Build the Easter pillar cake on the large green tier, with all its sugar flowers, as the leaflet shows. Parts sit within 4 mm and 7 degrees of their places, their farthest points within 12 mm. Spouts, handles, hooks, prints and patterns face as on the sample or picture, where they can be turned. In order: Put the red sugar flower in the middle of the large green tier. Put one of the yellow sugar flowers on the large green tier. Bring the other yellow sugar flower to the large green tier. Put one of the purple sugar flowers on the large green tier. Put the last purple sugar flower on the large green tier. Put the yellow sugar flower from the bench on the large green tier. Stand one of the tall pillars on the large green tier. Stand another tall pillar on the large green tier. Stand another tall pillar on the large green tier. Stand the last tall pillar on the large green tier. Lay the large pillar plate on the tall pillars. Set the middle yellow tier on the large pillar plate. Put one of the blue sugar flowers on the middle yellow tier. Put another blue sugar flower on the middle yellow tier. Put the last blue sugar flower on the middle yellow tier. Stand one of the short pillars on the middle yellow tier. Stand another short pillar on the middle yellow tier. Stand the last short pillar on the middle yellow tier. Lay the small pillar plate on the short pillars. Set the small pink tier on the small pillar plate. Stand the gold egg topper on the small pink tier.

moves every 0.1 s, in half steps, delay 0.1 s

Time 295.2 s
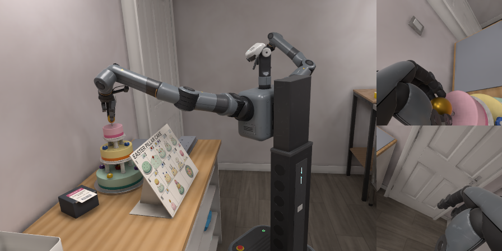C517 R631559783500600500410500543071t517487622i529604624m506543575r487540566e682558706 L401583582491600504527506404026t517474623i525432624m506432624r486457556e492561550

hold
L500508500
L500518500
L500522500
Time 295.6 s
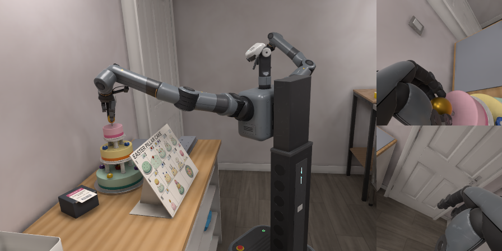C517 R632559783500600500410500543071t517487622i529604624m506543575r487540566e682558706 L401583582491600504527506404026t517474623i525432624m506432624r486457556e492561550

L500522498
L498522498
L498520500
L500514500
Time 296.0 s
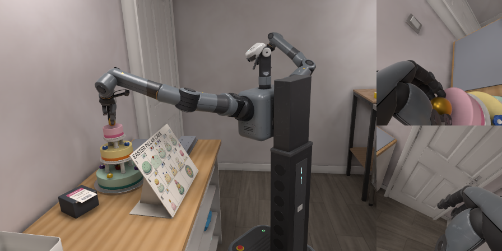C517 R632559783500600500410500543071t517487622i529604624m506543575r487540566e682558706 L401587582491600504527506404026t517474623i525432624m506432624r486457556e493562548

hold
hold
hold
L498504498t501493498i500504499m500503499
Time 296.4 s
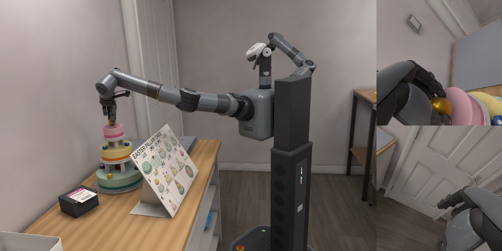C517 R632559783500600500410500543071t517487622i529604624m506543575r487540566e682558706 L402587582491599504527506404026t517475623i525433624m506432624r486457556e494562548

L500496500t500499500i500500501m500500501
Lt500501500i500499500m500499500
L500494500t500501500i500498500m500498500
R500500500 L502478498t500502500i500498500m500498500
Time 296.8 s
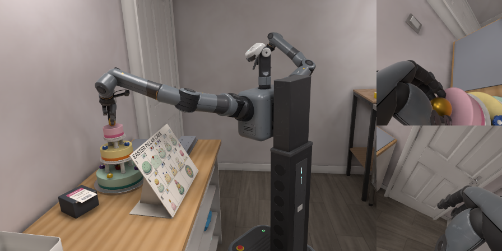C517 R631559783500600500410500543071t517487622i529604624m506543575r487540566e682558706 L401587582491600504527506404029t517476623i525431625m506431624r486457556e493562548

L504458500t500499500i500501500m500501500
L508440504t500505500i501495500m500495500r500501503
L516426510t500511500i501489500m500489500r500501505
L534418519t500514500i501485500m500486500r500501505
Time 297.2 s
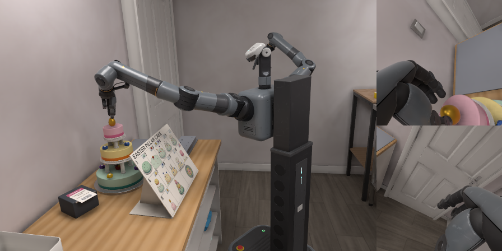C517 R631559783500600500410500543071t517487622i529604624m506543575r487540566e682558706 L403574583491600504527506404038t516481623i526426625m506426624r487458559e492560551

R502500500 L548418525r500501505
L544434523m500495500r500501505
L532456517m500498500r500501504
L516480508r500501503
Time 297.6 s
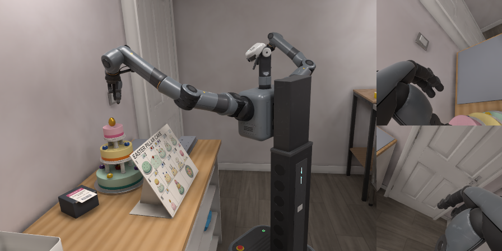C517 R632559783500600500410500543071t517487622i529604624m506543575r487540566e682558706 L412561587491600503527506404058t516491623i527416625m506416624r487459564e493559550

L502494502
hold
hold
hold
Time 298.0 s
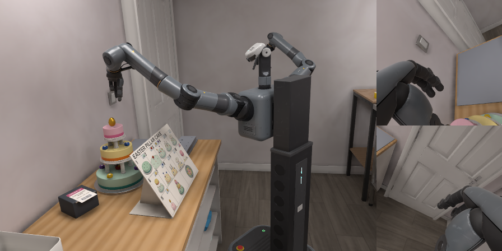C517 R631559783500600500410500543071t517487622i529604624m506543575r487540566e682558706 L412559588491600503527506404059t516491623i527416625m506415624r487460566e493559550

R502500500
hold
hold
hold
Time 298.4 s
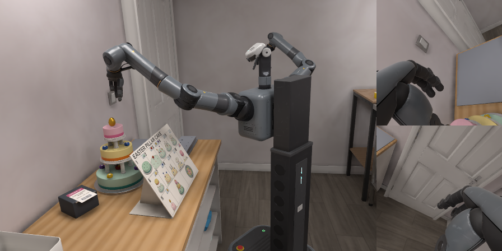C517 R631559783500600500410500543071t517487622i529604624m506543575r487540566e682558706 L413559588491600503527506404059t516491623i527416625m506415624r487460566e493559550

hold
hold
hold
hold
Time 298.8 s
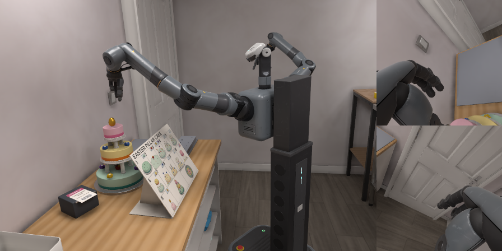C517 R631559783500600500410500543071t517487622i529604624m506543575r487540566e682558706 L413559588491600503527506404059t516491623i527416625m506415624r487460566e493559550

hold
hold
hold
hold
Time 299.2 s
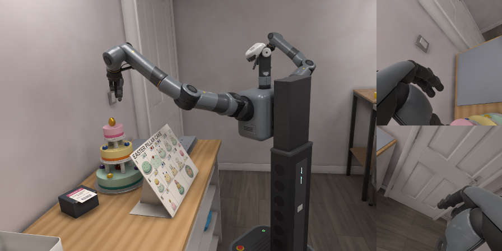C517 R631559783500600500410500543071t517487622i529604624m506543575r487540566e682558706 L413559588491600503527506404059t516491623i527416625m506415624r487460566e493559550

done
